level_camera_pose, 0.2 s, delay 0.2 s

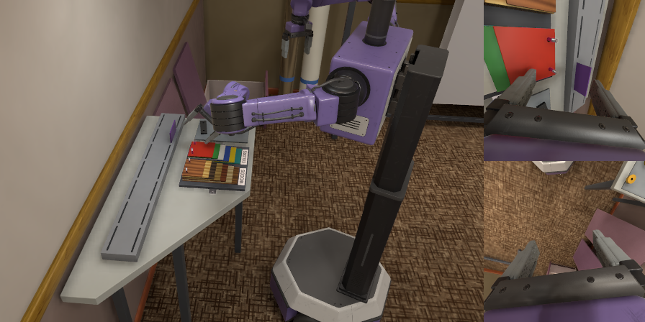R 234 678 1554, 0 100 0, -91 0 -42, 94. L -142 841 1221, -66 75 5, -73 -66 20, 94. Base. Camera 935, 1 63 78, 100 -2 0
R558669638500600500409500458094 L464710555434575505427434520094 B500500500

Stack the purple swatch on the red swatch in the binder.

L456710563427568506452455425094
